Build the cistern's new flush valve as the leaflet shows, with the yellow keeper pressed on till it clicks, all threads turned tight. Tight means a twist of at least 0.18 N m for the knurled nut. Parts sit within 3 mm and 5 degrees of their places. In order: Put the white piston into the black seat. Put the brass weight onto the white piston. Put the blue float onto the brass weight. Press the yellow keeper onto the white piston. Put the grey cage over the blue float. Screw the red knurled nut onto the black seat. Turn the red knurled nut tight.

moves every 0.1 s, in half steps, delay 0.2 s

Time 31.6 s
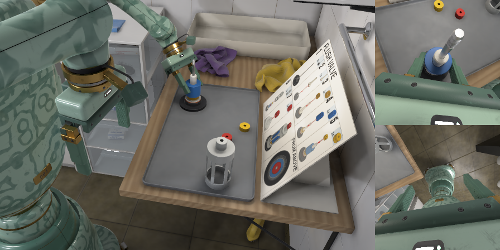C541 R466600345500600500463500407110e423546288 L507660476548574452430500429051e420583522

L498502501500500500523
hold
L498498501
hold
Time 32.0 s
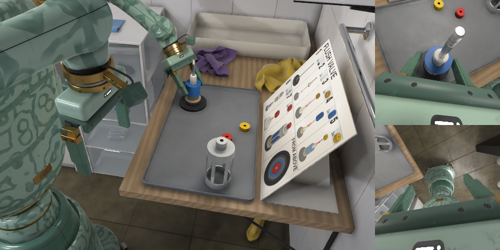C541 R466600345499600500463500407110e423546288 L506661476548574452430500429074e420583522

hold
L500498500
hold
L497496502
L486480512
L475458524
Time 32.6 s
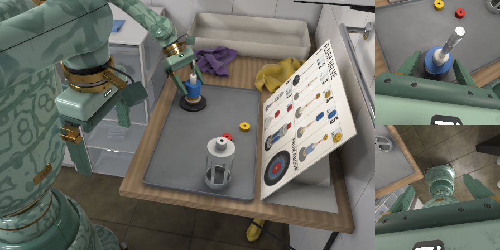C541 R466600345499600500463500407110e423546288 L506660477548574452430500429074e420583522

L473440528501500502500
L481432522504498502500
L509438496508494509500
L540454469513490516500e555462497
